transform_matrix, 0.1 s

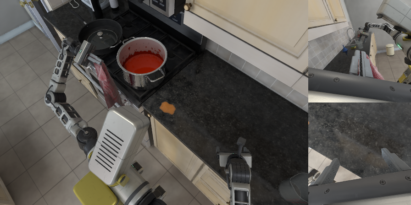R 453 -285 1137, 57 27 -78, 62 -77 19, 99. L 316 386 1302, 16 -99 3, -86 -15 -49, 2. Camera 68 -254 1996, 33 38 -86, 70 -71 -5
right matrix: 0.543 0.615 0.571 0.453 0.583 -0.766 0.270 -0.285 0.604 0.187 -0.775 1.137; gripper: 0.099
left matrix: -0.484 -0.861 0.157 0.316 -0.052 -0.150 -0.987 0.386 0.874 -0.486 0.028 1.302; gripper: 0.002

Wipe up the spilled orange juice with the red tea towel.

right matrix: 0.574 0.591 0.566 0.451 0.560 -0.788 0.255 -0.273 0.597 0.171 -0.784 1.125
left matrix: -0.398 -0.909 0.124 0.316 -0.039 -0.118 -0.992 0.345 0.917 -0.400 0.011 1.322; gripper: 0.000
